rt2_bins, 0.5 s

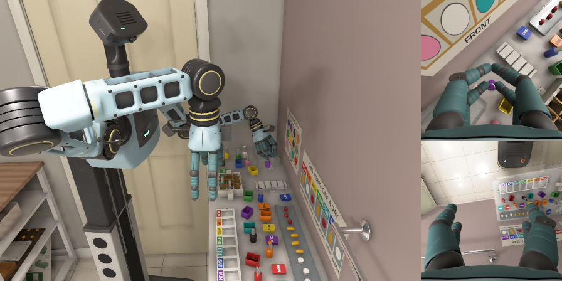R 365 -304 456, 0 0 -100, 0 100 0, 112, tips 19 -66 131, 19 66 131, -19 66 131, -19 -66 131. L 538 378 111, 46 -34 -82, -60 -80 -1, 0, tips 18 6 131, 19 -7 130, -19 -12 131, -19 12 131. Base. Camera 468 -841 831, -15 87 -46, 99 14 -5

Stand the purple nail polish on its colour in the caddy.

0 128 128 128 128 128 128 0 128 128 128 128 128 128 128 128 128 128 128 128 61 82 135 128 128 128 255 128 128 128 128 128 128 128 128 128 128 128 128 128 128 128
